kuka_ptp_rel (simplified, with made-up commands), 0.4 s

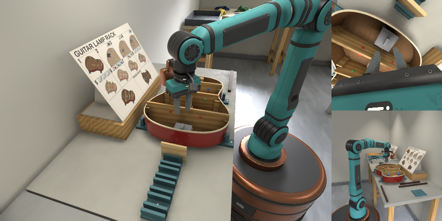R joints -23 -3 103 -1 81 86, 577 221 133, 0 -1 -100, 89 46 -1, 34. Camera 635 788 549, 0 -80 -60, -100 1 -2

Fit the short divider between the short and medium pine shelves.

PTP_REL {A1 -5.50, A2 5.73, A3 -6.23, A4 -0.06, A5 0.52, A6 -24.84}
